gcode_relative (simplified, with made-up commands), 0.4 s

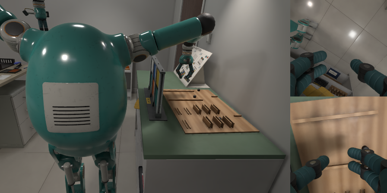R 311 -604 148, 3 -4 -100, -8 -100 4, 27, tips 0 -23 145, 12 21 146, -12 22 147. L 379 268 359, 0 1 -100, 89 45 0, 35, tips 0 27 145, 12 -26 147, -12 -26 147. Base. Camera -779 -149 482, 90 -16 -40, -15 -99 6

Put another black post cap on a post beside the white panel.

T1 G91 G1 X-28.3 Y-58.6 Z-65.2 A-1.4 B1.2 C-0.2 S27.5
T2 G91 G1 X0.0 Y0.0 Z0.0 A0.0 B0.0 C0.0 S35.7
